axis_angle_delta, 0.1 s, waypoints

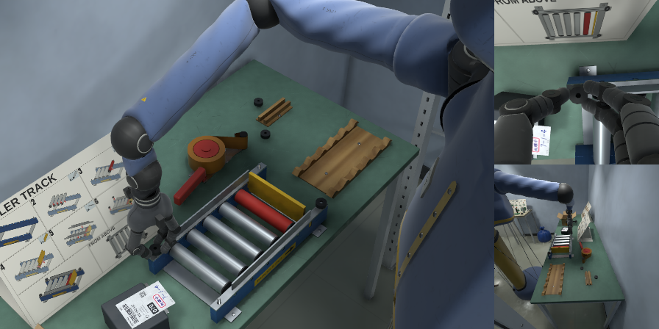R 719 -195 94, 1 0 -100, -60 -80 0, 18, tips 0 -21 176, 15 20 178, -15 19 178. Base. Camera 296 779 1460, 14 -68 -72, -98 -20 1

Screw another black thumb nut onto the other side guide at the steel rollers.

position: 0.0 -0.1 -0.1; rotation: 0.00 0.01 -1.00 36.1; gripper: 0.4; thumb: 0.0 1.4 -0.6; index: 0.0 -1.1 -0.4; middle: 0.0 -1.1 -0.4
base: 0.0 0.0 0.0
